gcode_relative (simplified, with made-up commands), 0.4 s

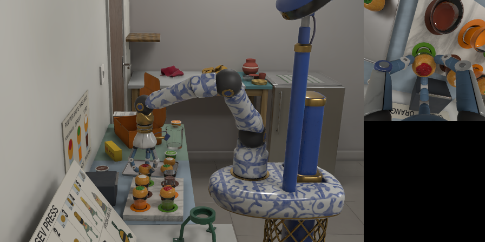R 485 77 90, 0 0 -100, 18 98 0, 47, tips 0 -31 146, 27 15 146, -28 16 146. Base. Camera 418 1578 747, -5 -95 -30, -100 4 1

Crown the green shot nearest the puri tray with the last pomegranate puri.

G91 G1 X-0.3 Y-0.5 Z-2.0 A0.0 B0.0 C0.0 S32.6
